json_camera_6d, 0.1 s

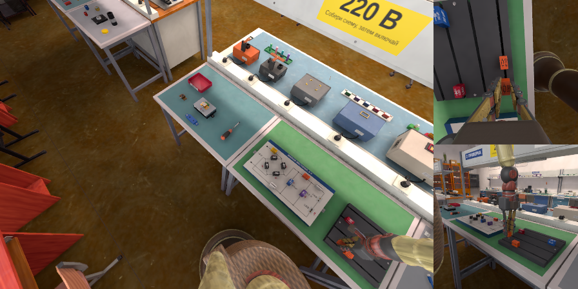R 593 468 849, 0 46 89, -76 57 -29, 19. Base. Camera 1054, 0 -45 -89
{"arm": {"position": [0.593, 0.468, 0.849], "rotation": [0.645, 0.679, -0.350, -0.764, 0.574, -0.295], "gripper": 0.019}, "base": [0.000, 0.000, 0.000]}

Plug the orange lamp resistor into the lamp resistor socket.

{"arm": {"position": [0.592, 0.448, 0.829], "rotation": [0.716, 0.623, -0.316, -0.698, 0.634, -0.333], "gripper": 0.000}, "base": [0.000, 0.000, 0.000]}
